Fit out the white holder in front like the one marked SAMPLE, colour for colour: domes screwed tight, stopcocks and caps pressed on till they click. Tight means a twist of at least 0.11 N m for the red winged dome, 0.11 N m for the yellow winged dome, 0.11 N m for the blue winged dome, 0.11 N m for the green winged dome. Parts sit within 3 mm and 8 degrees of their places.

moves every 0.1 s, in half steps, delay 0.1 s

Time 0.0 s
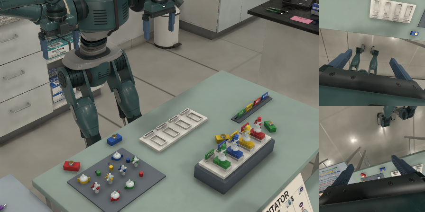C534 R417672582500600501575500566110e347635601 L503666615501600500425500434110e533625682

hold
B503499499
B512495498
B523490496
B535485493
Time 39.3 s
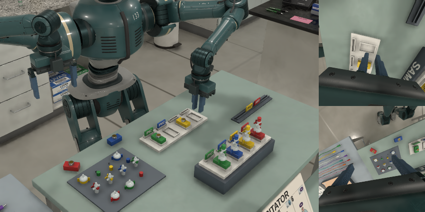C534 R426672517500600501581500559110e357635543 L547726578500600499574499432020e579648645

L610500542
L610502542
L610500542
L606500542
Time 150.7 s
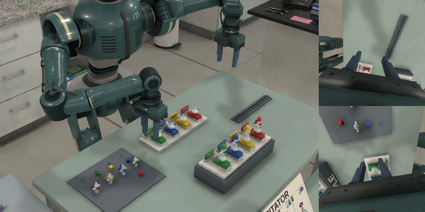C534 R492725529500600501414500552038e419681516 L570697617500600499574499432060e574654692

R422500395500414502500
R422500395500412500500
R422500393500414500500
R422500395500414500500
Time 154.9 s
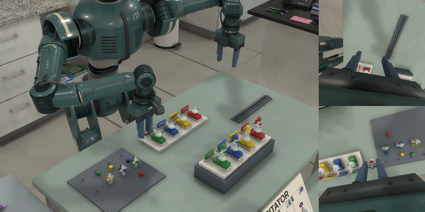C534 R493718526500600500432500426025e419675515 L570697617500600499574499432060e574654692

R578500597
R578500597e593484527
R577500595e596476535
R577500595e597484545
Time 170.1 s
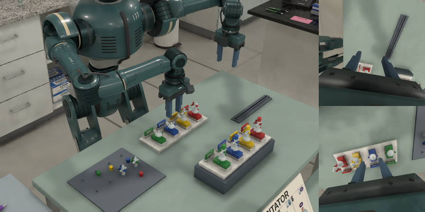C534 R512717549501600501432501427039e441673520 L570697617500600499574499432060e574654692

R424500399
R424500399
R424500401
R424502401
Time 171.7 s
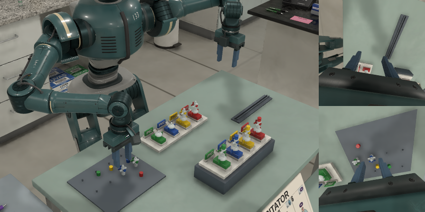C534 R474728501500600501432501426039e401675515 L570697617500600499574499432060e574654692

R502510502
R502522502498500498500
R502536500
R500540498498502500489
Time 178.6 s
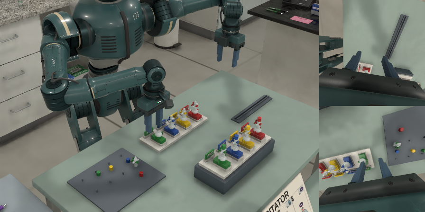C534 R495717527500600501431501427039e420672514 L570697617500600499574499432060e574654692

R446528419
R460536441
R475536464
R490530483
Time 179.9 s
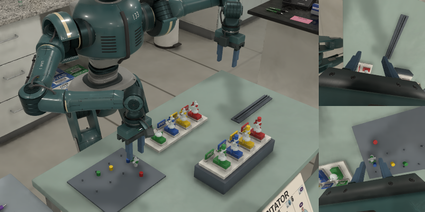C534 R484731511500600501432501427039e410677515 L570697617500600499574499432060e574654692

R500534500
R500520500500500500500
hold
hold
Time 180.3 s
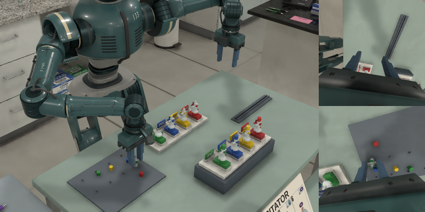C534 R484737511500600501432501427028e410679515 L570697617500600499574499432060e574654692

hold
R500500500500500500496
hold
hold
hold
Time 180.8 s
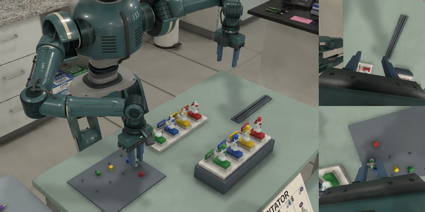C534 R484737511500600501432501427025e410679515 L570697617500600499574499432060e574654692

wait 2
R500484502500500500490
R503462506500500500490
R512428523500500498490
R524408546500500500500
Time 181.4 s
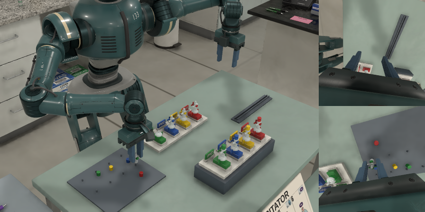C534 R485729513501600501432501427025e411677515 L570697617500600499574499432060e574654692

R543424572
R555458591
R557484597500500500500
R555496593e576496513
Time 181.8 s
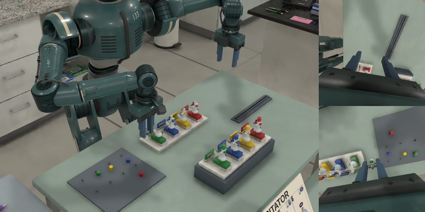C534 R496718531500600501432500427025e424673515 L570697617500600499574499432060e574654692

R545502576
R531504553
R517508527
R505512510
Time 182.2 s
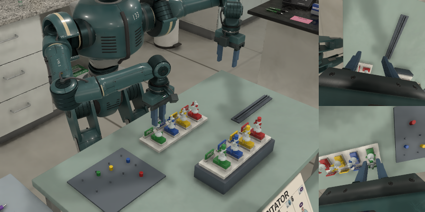C534 R503719543500600501432500427025e434673517 L570697617500600499574499432060e574654692

R500512502
R500510500
R500506498
hold
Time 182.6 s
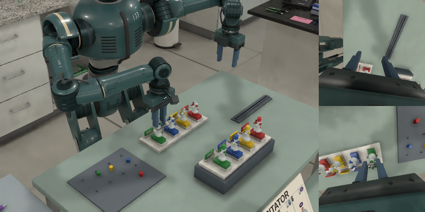C534 R503721543500600501432501427025e434674517 L570697617500600499574499432060e574654692

hold
hold
R500508500
R500514498
R500520498
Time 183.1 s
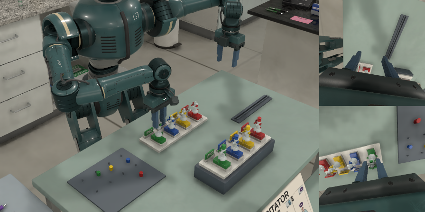C534 R503722543500600501432501427025e433675517 L570697617500600499574499432060e574654692

R500520500
R500518500
R500516500
R500512500
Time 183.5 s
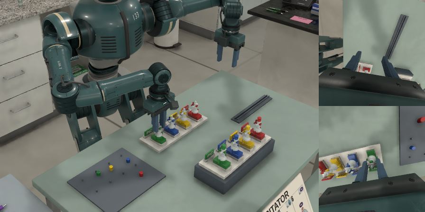C534 R503726543500600501432501427025e433677518 L570697617500600499574499432060e574654692

R500510500
R500510500
R500510500502500502500
hold
hold
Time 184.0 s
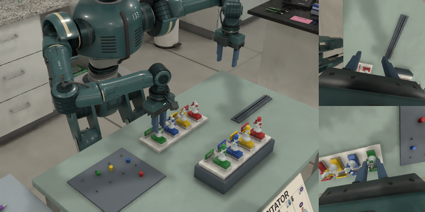C534 R503726543500600501432501427025e433677518 L570697617500600499574499432060e574654692

R500502500
R500494500500500500500
R500492500
hold
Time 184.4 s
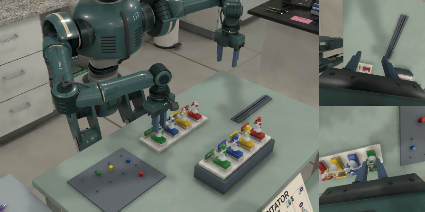C534 R503725543500600502432501427025e433677518 L570697617500600499574499432060e574654692

hold
hold
R500502500
R500506500
R500508500
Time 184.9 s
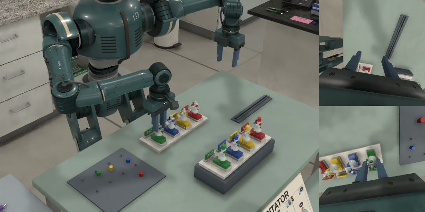C534 R503725543500600501432501427025e433677518 L570697617500600499574499432060e574654692

R500506500500500500514
R500502500500500500511
hold
hold
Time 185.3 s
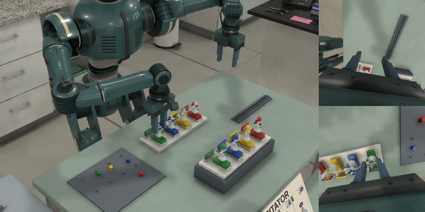C534 R503726543500600501432501427036e433677518 L570697617500600499574499432060e574654692

hold
hold
R500486500
R500470498500500500489
R495458486
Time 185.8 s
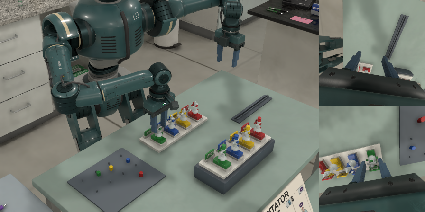C534 R503724543500600502432501427036e433677518 L570697617500600499574499432060e574654692

R489458467
R478474434
R469492403
R465508385
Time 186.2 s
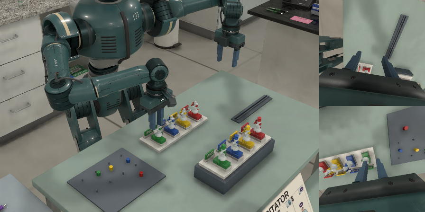C534 R499717530500600502432501427025e426672515 L570697617500600499574499432060e574654692

R462518379
R463538385
R468554397
R477558424
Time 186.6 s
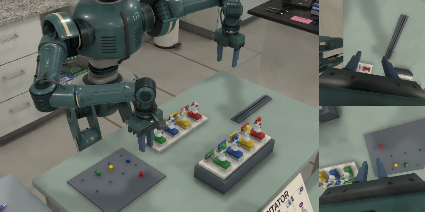C534 R492723508500600502432501427025e419673514 L570697617500600499574499432060e574654692

R486550455
R494538480
R499526494
R502514500
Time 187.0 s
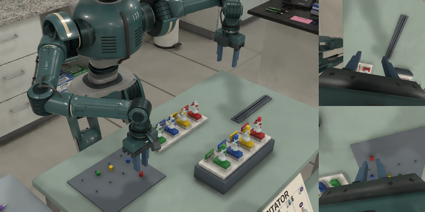C534 R489733499500600501432501427025e416677515 L570697617500600499574499432060e574654692

R502508500
hold
hold
hold
R500504500
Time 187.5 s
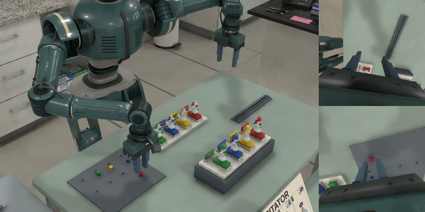C534 R489734499500600501432501427025e416677515 L570697617500600499574499432060e574654692

R500510500
R500520500
R500526500500500500490
R500522500
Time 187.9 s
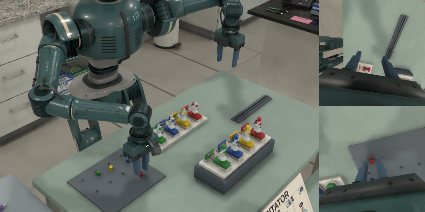C534 R489738499500600501432501427022e417679515 L570697617500600499574499432060e574654692

R500512500
R500506500
hold
hold
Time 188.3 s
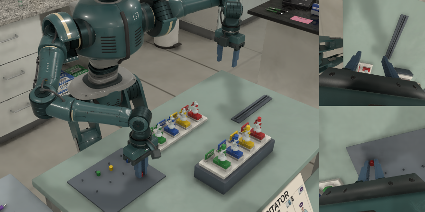C534 R489740499500600501432501427015e417680515 L570697617500600499574499432060e574654692

R500500500500500500496
hold
R500500500500500500497
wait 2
R502482504500500500494
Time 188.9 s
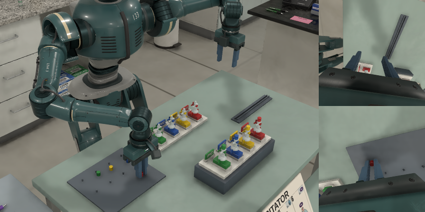C534 R489740499500600501432501427012e417680515 L570697617500600499574499432060e574654692

R507460513500500500494
R522422536500500500494
R538394563
R553392587
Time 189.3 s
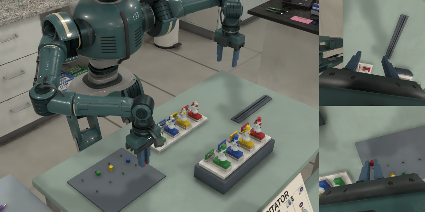C534 R494725506500600501432501427012e420674515 L570697617500600499574499432060e574654692

R558416601
R560452607
R562482607500500500500
R562498607
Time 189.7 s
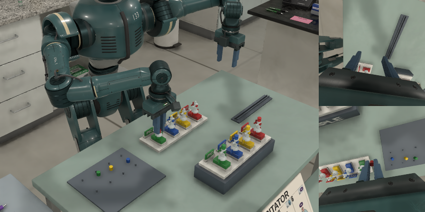C534 R507713528500600501432501427012e434670517 L570697617500600499574499432060e574654692

R562502607
R564500606
R562500607
R562500607
